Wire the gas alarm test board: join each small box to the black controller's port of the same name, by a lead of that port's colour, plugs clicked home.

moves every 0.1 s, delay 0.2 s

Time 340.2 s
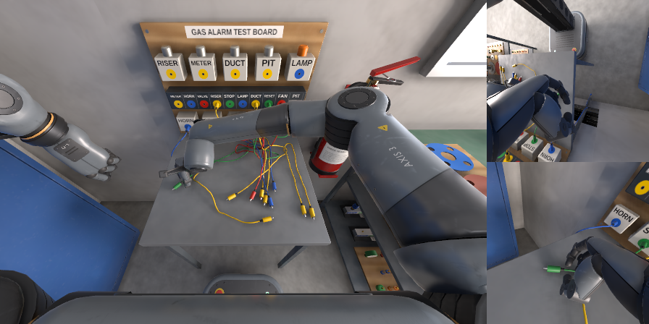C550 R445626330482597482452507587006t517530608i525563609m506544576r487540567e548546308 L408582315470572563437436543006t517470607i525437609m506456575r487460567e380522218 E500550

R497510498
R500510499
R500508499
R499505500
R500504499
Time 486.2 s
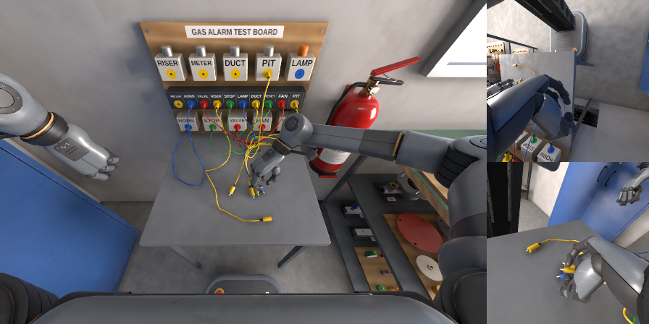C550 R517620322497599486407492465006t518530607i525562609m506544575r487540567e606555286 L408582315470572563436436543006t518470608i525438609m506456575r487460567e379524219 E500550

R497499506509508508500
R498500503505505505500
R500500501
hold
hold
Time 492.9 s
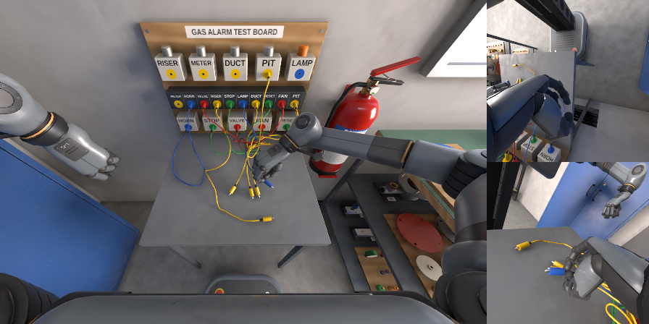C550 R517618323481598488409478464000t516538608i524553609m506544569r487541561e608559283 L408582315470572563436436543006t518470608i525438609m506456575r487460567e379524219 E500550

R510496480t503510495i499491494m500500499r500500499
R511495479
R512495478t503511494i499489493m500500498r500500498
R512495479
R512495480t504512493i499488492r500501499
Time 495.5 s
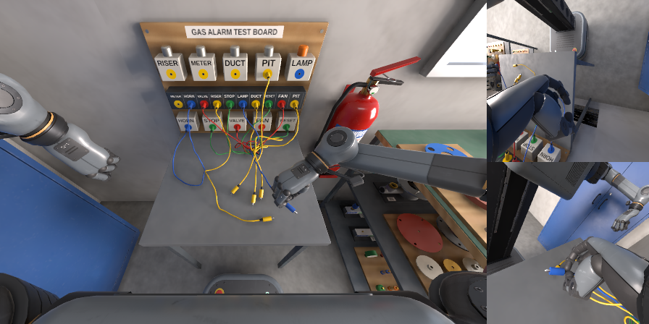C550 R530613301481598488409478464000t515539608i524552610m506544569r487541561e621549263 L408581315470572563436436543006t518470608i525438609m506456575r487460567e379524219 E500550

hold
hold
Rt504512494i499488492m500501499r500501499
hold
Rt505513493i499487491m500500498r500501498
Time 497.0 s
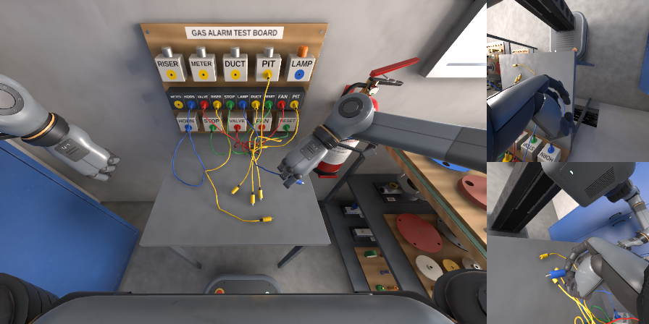C550 R533595315476594526429502429000t514540607i524552610m506545564r486542557e621541264 L408582315470572563436436543006t518470608i525438609m506456575r487460567e379524219 E500550

R507476528525475498500m500499504r500499504
R507477529525475497500m500499504
R507478530524475496500
R508477532524474495500
R508478534523474495500t504507497i500494496r500500501
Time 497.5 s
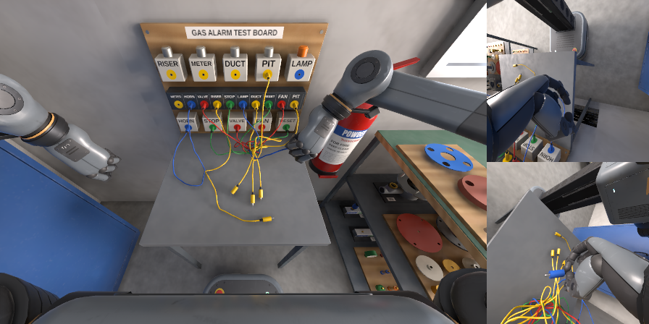C550 R537581332461576552469543415000t515539608i524552610m506544568r487541561e619539268 L408582315470572563436436543006t518470608i525438609m506456575r487460567e379524219 E500550

R508478537522475494500
R508478540521475493500t504508496i500493495
R507479541519476493500e487496519
R506481541516479493500t504509495i500491494m500500499r500500499e485495520
R506483540512485494500e484496520
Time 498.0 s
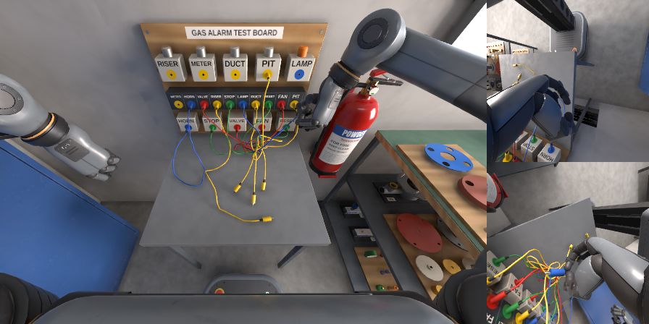C550 R541568352441558555514575436000t515539608i524552610m506544569r487541562e613538276 L408582315470572563437436543006t518470608i525438609m506456575r487460567e379524219 E500550

R505488538506493497500t504510495i499490494r500500498
R503492534
R502497528t504511494i499489492m500501499
R501499519
R500499508t505513493i499488491m500501498r500500499
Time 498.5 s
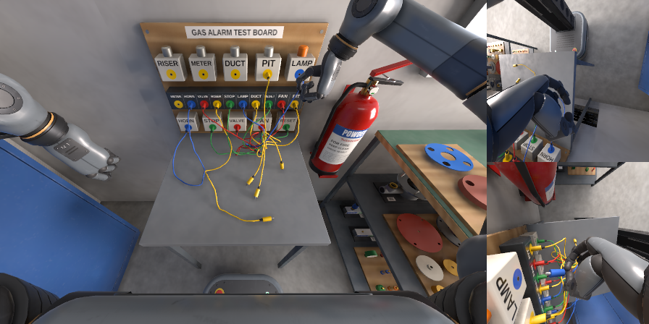C550 R543561372434555551530582451000t515539608i524552610m506544568r487541560e603537288 L408582315470572563437436543006t518470608i525438609m506456575r487460567e379524219 E500550

R501498501501500500500
R501499499
Rt504511494i499489492m500500499r500501499
Rt504508496i499492494
R499500502500501500500t504505498i500495497m500499501r500500501
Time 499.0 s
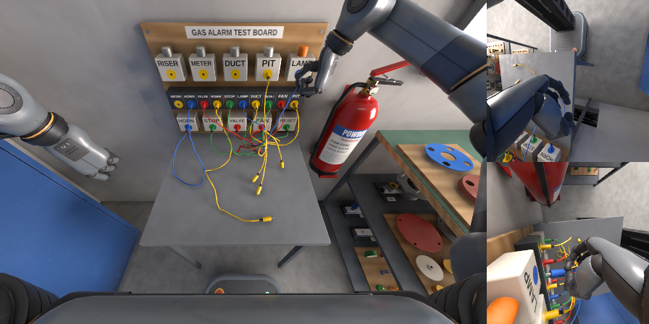C550 R543560376434555552530582451000t514539608i524552610m506545566r487541559e602537289 L408582315470572563436436543006t518470608i525438609m506456575r487460567e379524219 E500550

R498502505499504502500m500499503r500499503
R497503507498506503500
R498502505499504502500
Rt504506497i500494496m500500501
Rt504507496i500493495
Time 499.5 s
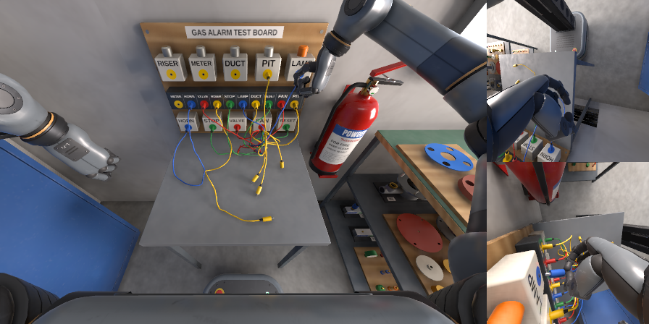C550 R542562378436554554525582448000t514539608i524552610m506544568r487541561e601538290 L408582315470572563437436543006t518470608i525438609m506456575r487460567e379524219 E500550

hold
Rt504508496i499492495
R500500500
Rt504510495i499491494m500500499r500500499
R499501501500499500500
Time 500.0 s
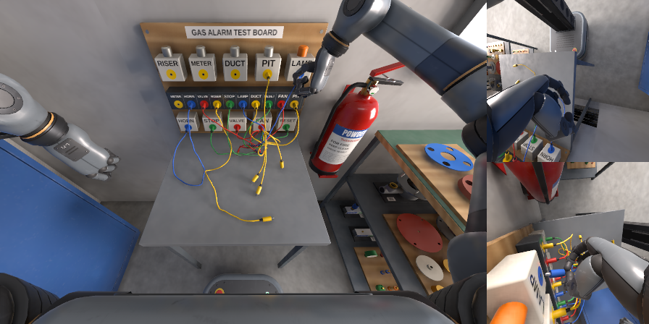C550 R542561378436554555525582448000t514539608i524552610m506544569r487541561e601538290 L408582315470572563436436543006t518470608i525438609m506456575r487460567e379524219 E500550

R499501503t504511495i499490493m500500498
R500500505
R501499505t505512494i499488492r500501499
R501499504501499499500t504509495i499490493
R503498503t504506497i499493495r500500499
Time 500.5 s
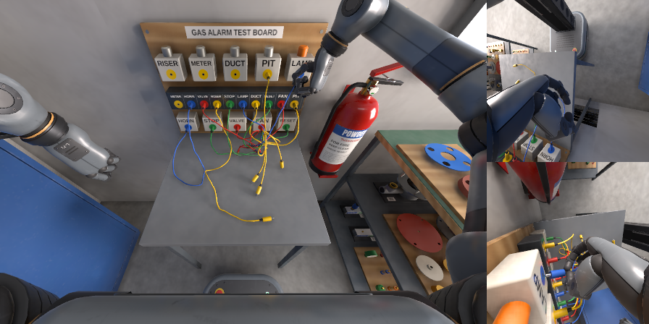C550 R542562380436554554525582448000t514540608i524552610m506544567r487541561e599538291 L408582315470572563436436543006t518470608i525438609m506456575r487460567e379524219 E500550

R504498501502500499500t504505498i500494496m500500501r500499501
R506497500503500498500m500500502r500499502
R508496500503499498500
R508494500504499498500
R508494500504499498500
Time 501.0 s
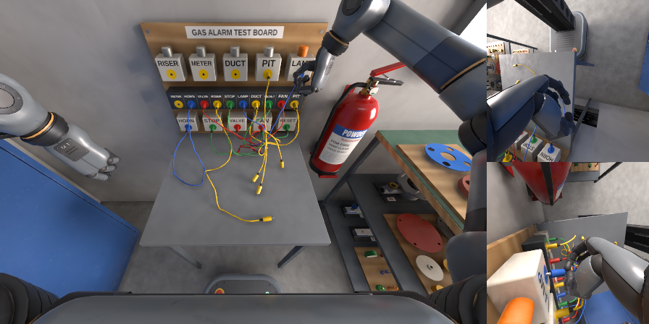C550 R544561380436554555528583451000t514540608i524553610m506544568r487541561e601537290 L408582315470572563436436543006t518470608i525438609m506456575r487460567e379524219 E500550

R508494501503499498500t504506496i499492495m500500501
R507494501503499498500
R505495501t504508496i499491494m500501500
hold
R501499501501500500500t504509495i499490493m500500499r500500499
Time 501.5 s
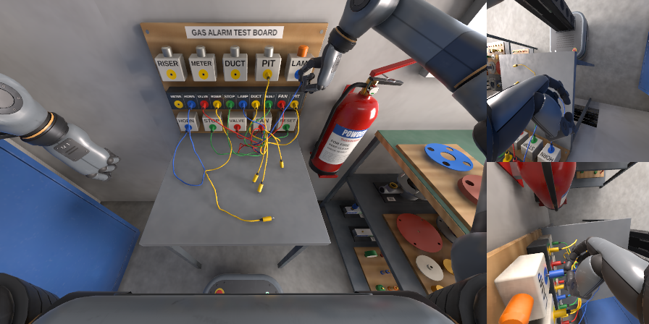C550 R547558380437553557532584457000t514540608i524553610m506544570r487541562e603536288 L408582315470572563436436543006t518470608i525438609m506456575r487460567e379524219 E500550

hold
Rt505510494i499488492m500500498r500500498
R500499502
R500498503
R499498505t505512493i499487491m500500499r500501499
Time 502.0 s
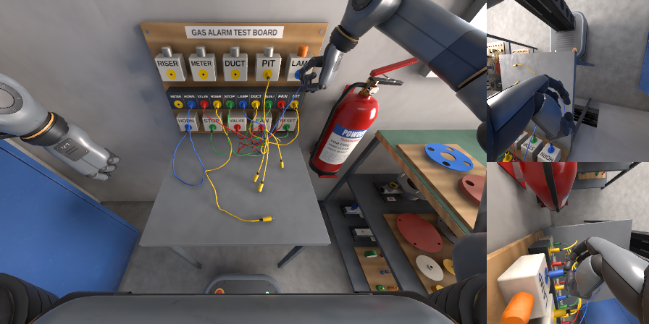C550 R547558380437553557533585458000t514540608i524553610m506544568r487541560e603536288 L408582315470572563436436543006t518470608i525438609m506456575r487460567e379524219 E500550

R499498507
R500498509t506513493i499486490m500500499r500501499
R501498510
R501499508t506514492i499484489m500500498r500500499
R500498508
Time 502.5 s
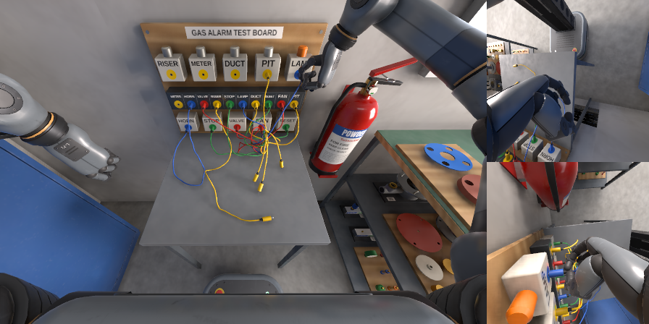C550 R547557382437553557533584457000t514541608i524553610m506544566r487542559e601536290 L408581315470572563437436543006t518470608i525438609m506456575r487460567e379525219 E500550

R499498509
R498499509t506514491i498482488r500501499
R498500508
R499500504
R499500502m500501499r500500499
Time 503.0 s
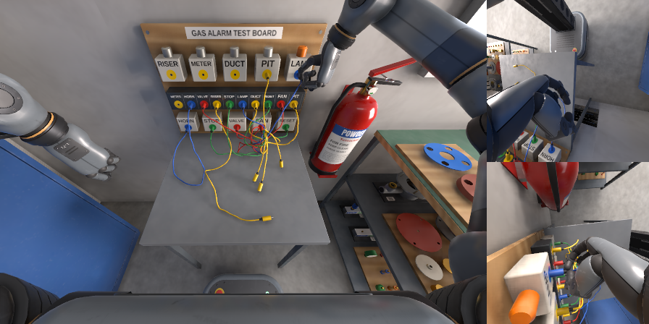C550 R546557382437553557533584457000t514542608i525554611m506544565r486543558e600536291 L407581315470572563437436543006t518470608i525438609m506456575r487460567e378525220 E500550

R499500500
R500500499
hold
R499499500
hold
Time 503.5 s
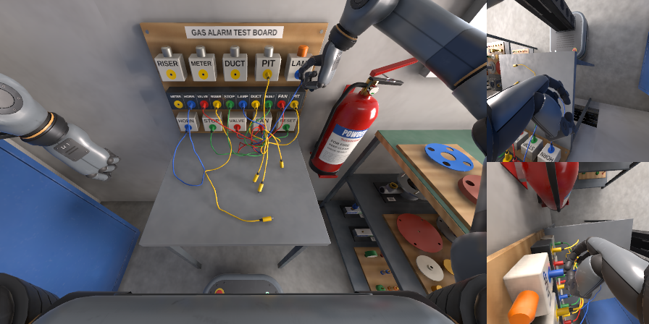C550 R547558381437553557532585458000t514541608i524553611m506545564r486543557e602536289 L408582315470572563437436543006t518470608i525438609m506456575r487460567e378524219 E500550

hold
Ri499483488
Rt505507495i499491492m500499503r500499503
Rt504496499i500502497m500498507r500499505
Rt503489500i501509498m500500508r500498509
R500499500t503488501i501510499m500500506r500498507
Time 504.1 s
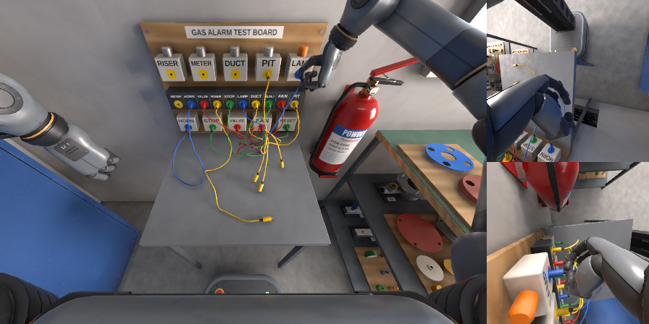C550 R547557381437553557532585458000t514541607i524554610m506544567r487542559e602536289 L408582315470572563437436543006t518470608i525438609m506456575r487460567e379524219 E500550

Rt502491501i501509500m500500505r500499505
Rt501497500i500503500
hold
hold
hold
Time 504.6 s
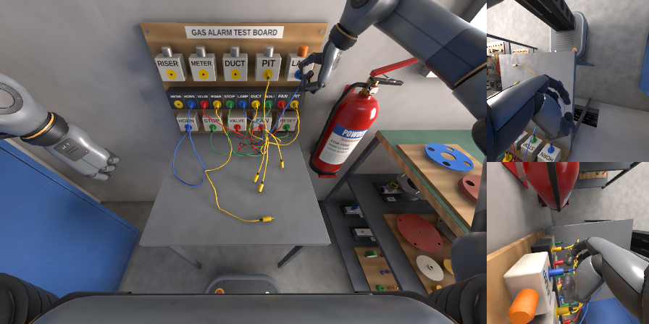C550 R547557381437553557532585458007t518530607i525563608m506544575r487540566e602536289 L408582315470572563436436543006t518470608i525438609m506456575r487460567e379524219 E500550

R501499498
R504498496
R506495492
R508493485
R509492477t499498500i500502500
R506493465
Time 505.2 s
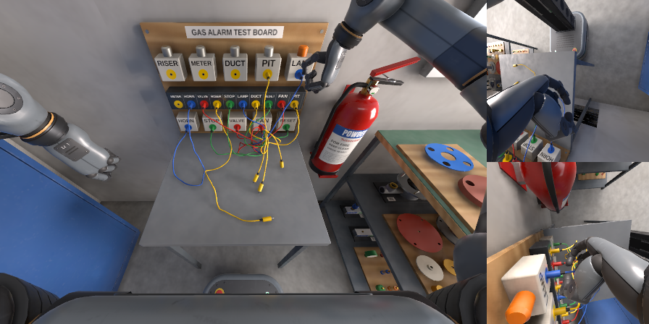C550 R549555377437552557532585458007t518530607i525563608m506544575r487540566e605535286 L408582315470572563436436543006t518470608i525438609m506456575r487460567e379524219 E500550

R502495454t500498500
R500498445
R498502443499503501500
R496511449497512504500
R494521459495522508500
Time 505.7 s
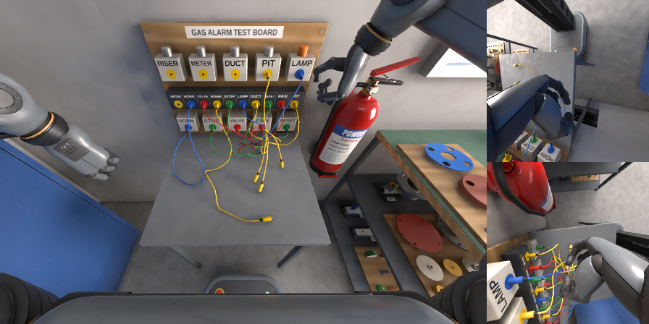C550 R550554352438552559531585457010t517528607i526565608m506544575r487540566e617533267 L408582315470572563436436543006t518470608i525438609m506456575r487460567e379524219 E500550

R492528471493529512500
R491530482493532514500
R492530489492533516500
R492529492492533517500
R493528494492532518500
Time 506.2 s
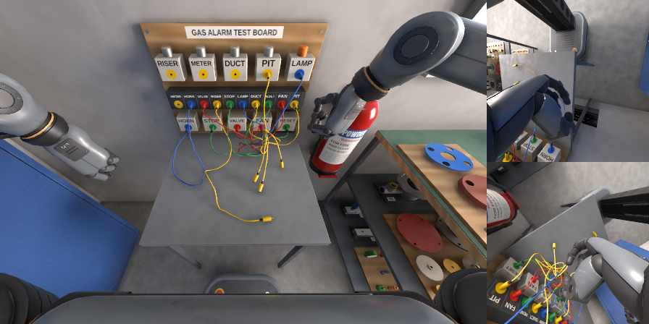C550 R547568339465549580484581444010t518528607i526565608m506544575r487540566e623531252 L408582315470572563436436543006t518470608i525438609m506456575r487460567e379524219 E500550

R493528496492532519500
R494527498492531521500
R493526499492530522500
R494526499491529523500e501501497
R494526500490527524500
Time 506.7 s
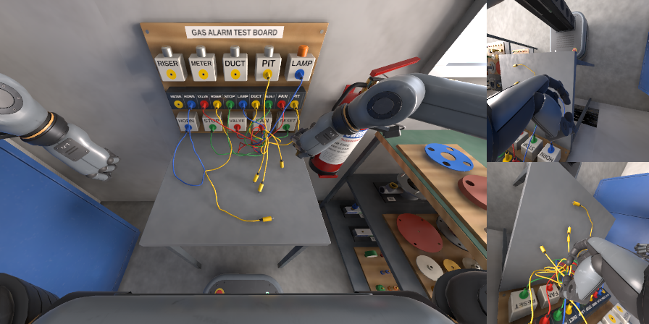C550 R544583337497554584427556461010t518528607i526565608m506544575r487540566e624533250 L408582315470572563436436543006t518470608i525438609m506456575r487460567e379524219 E500550

R494527500490527525500
R495528501490525525500
R495528501491523525500
R496528501491521524500
R496527501492517521500
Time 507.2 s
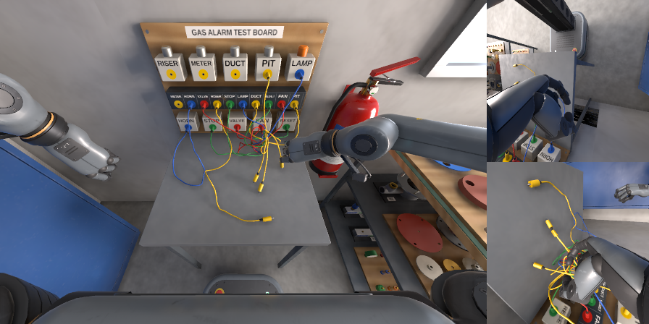C550 R542599337506570571401510499010t518528607i526565608m506544575r487540566e624536250 L408582315470572563436436543006t518470608i525438609m506456575r487460567e379524219 E500550

R496526501494512516500
R496527501497506509500
R496524504
R496516511e497511515
R497508517e496507516
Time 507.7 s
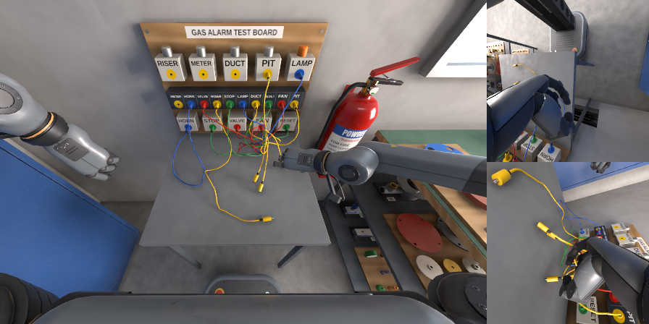C550 R539614338501577564403486518010t518528607i526565608m506544575r487540566e624543255 L408582315470572563436436543006t518470608i525438609m506456575r487460567e379524219 E500550

R498504516
R499503511
R500501505
hold
hold
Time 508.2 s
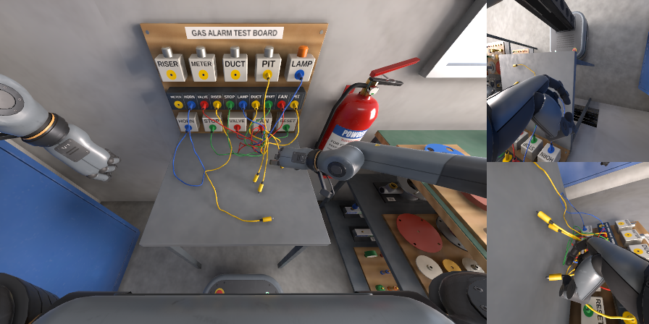C550 R538617344501577564403487518010t518528607i526565608m506544575r487540566e623547260 L408582315470572563436436543006t518470608i525438609m506456575r487460567e379524219 E500550

hold
R499507506501500499500
R499514512502499497500
R499512514502499498500
R499506512
R499502509
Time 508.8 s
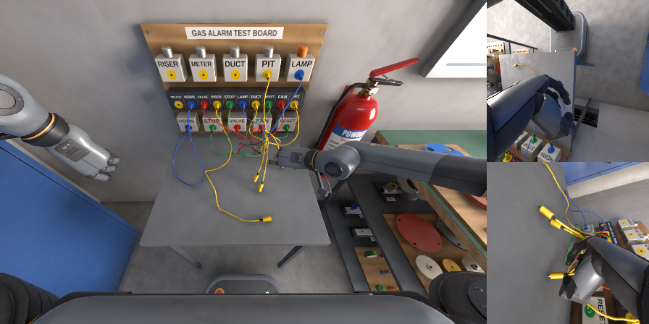C550 R538621348502576565402489517010t518528607i526565608m506544575r487540566e621550264 L408582315470572563436436543006t518470608i525438609m506456575r487460567e379524219 E500550

R500501507
hold
hold
hold
R502498502
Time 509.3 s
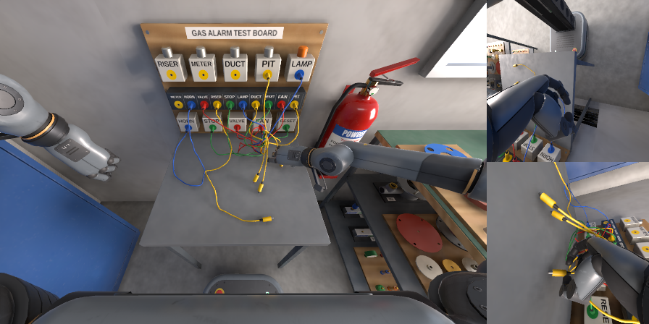C550 R538622352502575566402489517010t518528607i526565608m506544575r487540566e620552266 L408582315470572563436436543006t518470608i525438609m506456575r487460567e379524219 E500550

R504498503
R503499502
hold
hold
R500500500
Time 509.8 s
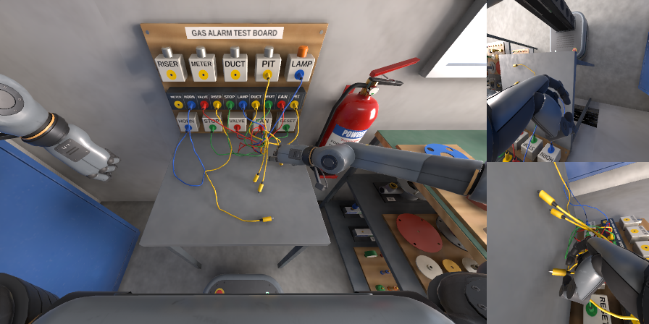C550 R539621353502575566402488517010t518528607i526565608m506544575r487540566e621553265 L408582315470572563436436543006t518470608i525438609m506456575r487460567e378524219 E500550

R500500501t500503500i500498500
Rt500505500i500496500
hold
Ri500496500
Ri500496500
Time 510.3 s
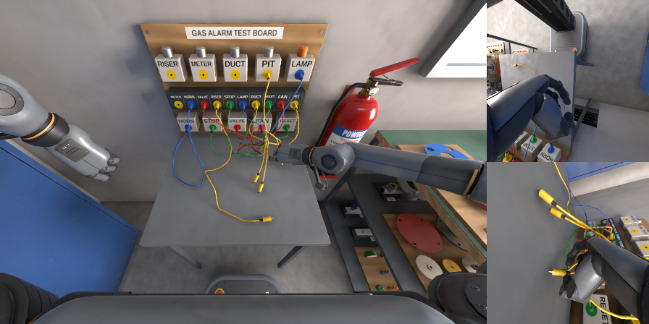C550 R539622353502575566402488517005t518531607i525562608m506544575r487540566e621553265 L408582315470572563436436543006t518470608i525438609m506456575r487460567e379524219 E500550

Ri500496500
Rt500502500i500496500
Rt500503500i500496500
Rt500504500i500496500
Rt500504500i500496500
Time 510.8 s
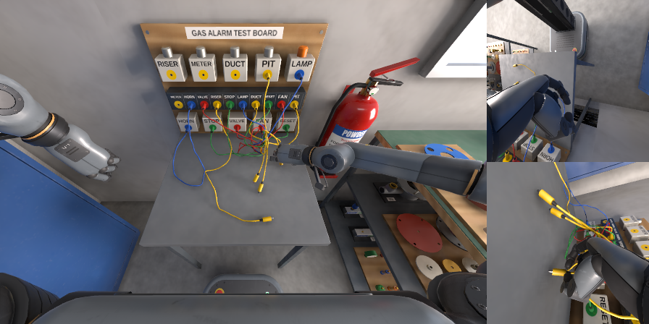C550 R539622353502575566402488517000t518534607i525557609m506544575r487540566e621553265 L408582315470572563436436543006t518470608i525438609m506456575r487460567e379524219 E500550

Rt500504500i500496500
Rt500504500i500496500
R500500499t500504500i500496500
R501498494t500504500i500496499
R501497490t500505500i500496499
